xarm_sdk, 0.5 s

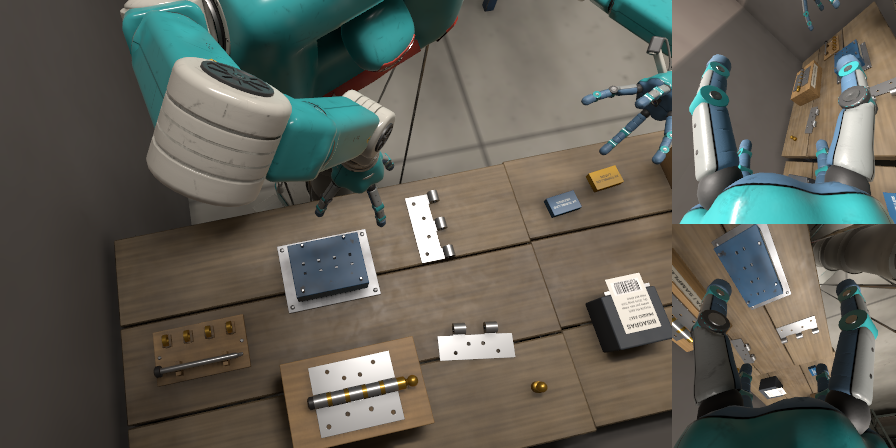R 260 -133 1149, 0 0 -100, 0 100 0, 126, tips 0 -73 123, 72 0 123, 0 72 123, -72 0 123. L 444 277 1197, 4 -100 -7, -100 -3 -9, 126, tips 0 73 123, 73 0 123, 0 -73 123, -73 0 123. Base. Camera 515 -350 1943, -26 18 -95, 58 82 0
right.set_servo_cartesian([259.9, -132.9, 1148.9, -180.0, -0.2, 179.9])
right.set_gripper_position(850)
right.move_thumb(0.0, -72.5, 123.2)
right.move_index(72.4, 0.0, 123.3)
right.move_middle(0.0, 72.4, 123.3)
right.move_ring(-72.4, 0.0, 123.3)
left.set_servo_cartesian([444.2, 277.3, 1196.6, -126.5, -83.3, -141.5])
left.set_gripper_position(850)
left.move_thumb(0.0, 72.7, 123.1)
left.move_index(72.8, 0.0, 123.1)
left.move_middle(0.0, -72.8, 123.1)
left.move_ring(-72.8, 0.0, 123.1)
base.move(0.0, 0.0, 0.0)

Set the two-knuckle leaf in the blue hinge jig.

right.set_servo_cartesian([257.0, -133.2, 1149.6, -180.0, 0.0, 180.0])
left.set_servo_cartesian([441.8, 276.5, 1198.0, -126.1, -83.2, -141.9])
base.move(0.3, 5.4, -7.6)
